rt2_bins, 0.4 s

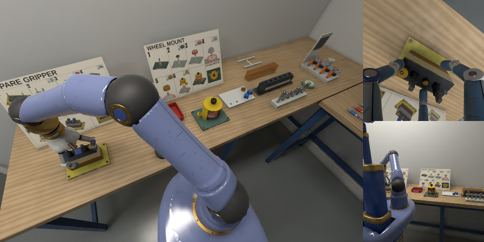R 357 446 100, -1 -2 -100, -20 98 -2, 77, tips 0 -49 147, 39 23 147, -39 22 147. Base. Head -14 54. Camera 10 132 666, 57 -14 -81, -24 -97 0

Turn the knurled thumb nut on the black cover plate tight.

0 128 122 128 128 128 128 153 128 130 127 128 128 128 128 128 128 128 128 128 128 128
